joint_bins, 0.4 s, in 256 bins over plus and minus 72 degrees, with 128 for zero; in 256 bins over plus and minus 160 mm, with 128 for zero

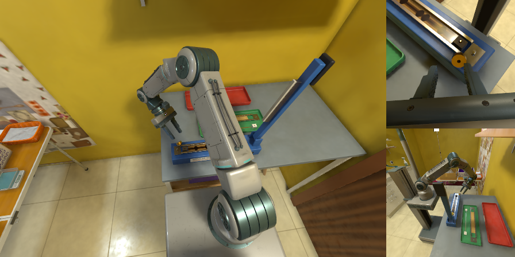R joints -10 56 26 89 -25 88 -1, 449 158 104, -54 -46 -70, -71 70 9, 41. Torso joints 579. Base. Head -8 54. Camera -4 140 761, 58 -8 -81, -14 -99 0

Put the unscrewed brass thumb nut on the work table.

125 133 123 119 137 138 142 102 128 128 128 128 128 128
